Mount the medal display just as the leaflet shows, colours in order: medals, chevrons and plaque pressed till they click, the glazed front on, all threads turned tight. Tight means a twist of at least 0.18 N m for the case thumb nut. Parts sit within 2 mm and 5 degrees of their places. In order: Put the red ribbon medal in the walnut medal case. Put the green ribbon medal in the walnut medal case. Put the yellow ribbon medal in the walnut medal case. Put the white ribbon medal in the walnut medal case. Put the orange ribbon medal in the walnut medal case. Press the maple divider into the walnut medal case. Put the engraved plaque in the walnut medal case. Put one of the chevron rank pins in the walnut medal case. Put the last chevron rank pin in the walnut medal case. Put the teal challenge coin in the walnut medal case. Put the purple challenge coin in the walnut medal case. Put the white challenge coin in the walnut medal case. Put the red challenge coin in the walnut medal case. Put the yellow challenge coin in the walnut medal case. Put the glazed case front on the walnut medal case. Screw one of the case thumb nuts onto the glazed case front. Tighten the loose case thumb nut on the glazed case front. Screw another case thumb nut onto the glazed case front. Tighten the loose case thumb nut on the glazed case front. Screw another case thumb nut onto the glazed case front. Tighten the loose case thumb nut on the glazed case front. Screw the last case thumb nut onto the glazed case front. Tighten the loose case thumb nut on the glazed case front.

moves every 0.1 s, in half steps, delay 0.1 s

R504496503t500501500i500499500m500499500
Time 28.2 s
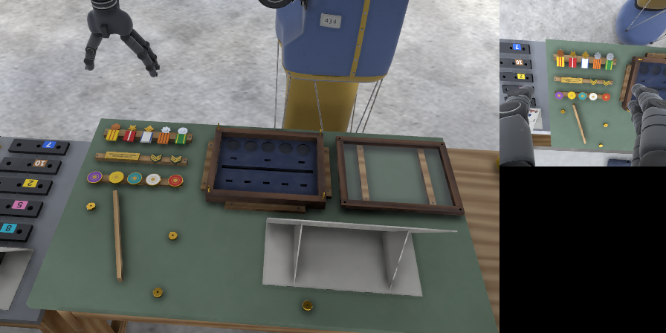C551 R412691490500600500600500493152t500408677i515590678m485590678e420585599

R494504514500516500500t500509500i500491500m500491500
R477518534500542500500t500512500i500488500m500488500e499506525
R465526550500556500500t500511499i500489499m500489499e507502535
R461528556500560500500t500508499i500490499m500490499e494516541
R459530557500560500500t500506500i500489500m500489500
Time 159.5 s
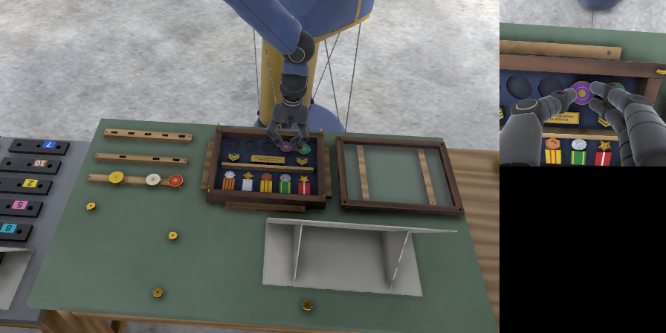C551 R532763484500600500600500493020t500479677i515521678m485522679e456611526

hold
hold
Ri500481492m500480492
R501496502t500517492i500486494m500486494
R501494502t500504498i500497498m500496498
R502490504t500494500i500505500m500504500
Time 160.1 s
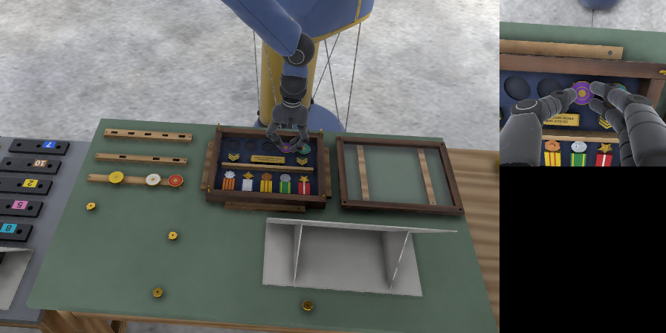C551 R532764484500600500600500493020t500479677i515521678m485522678e456612525

R500478504t500493500i500506500m500506500
R496466502t500493500i500507500
R491450500t500497500i500503500m500503500e490476528
R480436497e484468540
R454434490500500500500e473470552
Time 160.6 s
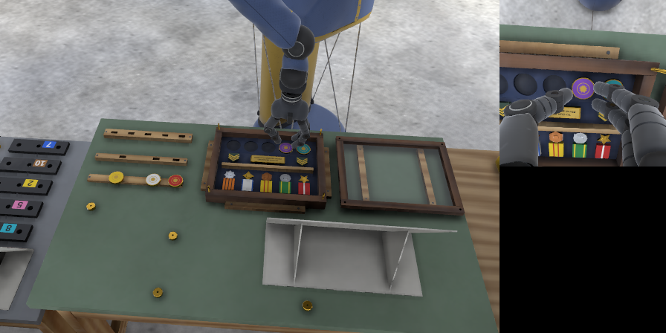C551 R531757484500600500600500493033t500472676i515527678m485527678e454608530

R428442478e465474558
R409464472e464486552
R400486472e470494542
R398496471e475498535
R400496471e479498529
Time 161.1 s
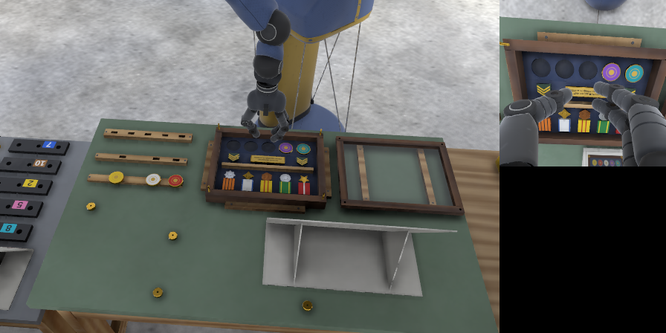C551 R510746478501600500600499493033t500472676i515527678m485527678e445601545

R400496472e483496524
R399496473e488496520
R399496473e489500514
R400496471e492502511
R398498471e494504505
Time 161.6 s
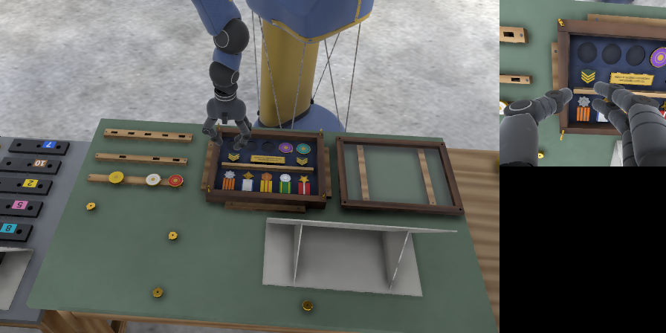C551 R482745469501600501600499493033t500472676i515527678m485527678e440600553

R398496471e494506501
R399496473e495508498
R399496473e495512494
R399496473e496514488
R400500471e495518482
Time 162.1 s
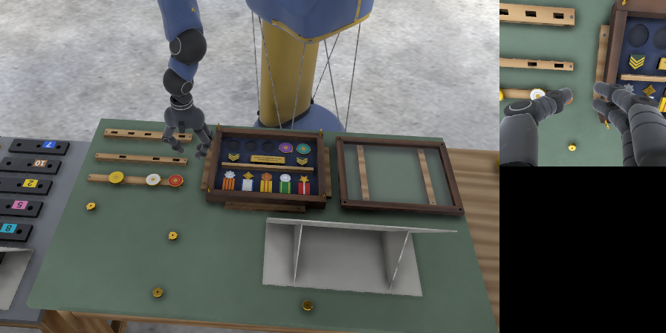C551 R453745461501600501600499493033t500472676i515527678m485527678e439600555

R403516473e493530474
R411530476
R435544484
R464550491
R486544498
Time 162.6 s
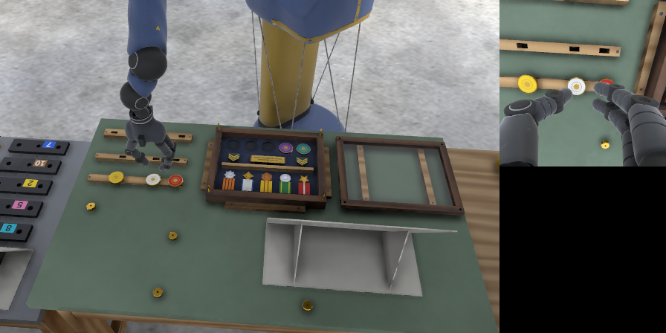C551 R429752453501600501600499493033t500472676i515527678m485527678e437607550

R496528502496500502500
R502510504
R503500505
hold
hold
